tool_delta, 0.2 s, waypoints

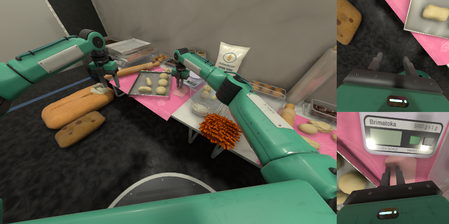R 81 451 692, 1 100 -1, 88 -1 -48, 16. L -303 336 520, 1 100 0, 100 -1 -10, 60. Camera 472, 0 72 69, 100 0 0

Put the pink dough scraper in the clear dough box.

R495506492501500500540 L500500500
